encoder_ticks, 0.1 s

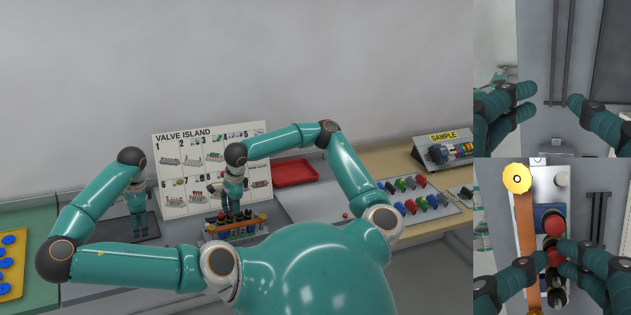R joints 133 33 -80 102 106 -86 97, 393 71 110, 6 -1 -100, 100 2 6, 7, tips 0 -12 145, 12 12 146, -12 12 146. L joints 144 112 -99 125 -68 97 42, 362 365 154, 0 0 -100, 100 0 0, 28, tips 0 23 145, 12 -22 147, -12 -23 147. Torso joints 393. Base. Camera -485 438 982, 76 -32 -57, -35 -94 7
3562,2423,1137,3213,3249,1069,3147,7,0,-12,145,12,12,146,-12,12,146,3684,3324,917,3476,1274,3155,2531,28,0,23,145,12,-22,147,-12,-23,147,393,0,0,2048

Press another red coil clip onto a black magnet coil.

3561,2423,1138,3213,3249,1069,3147,9,0,-14,145,12,14,146,-12,14,146,3684,3324,917,3475,1274,3155,2531,29,0,22,145,12,-22,147,-12,-23,147,393,0,0,2048
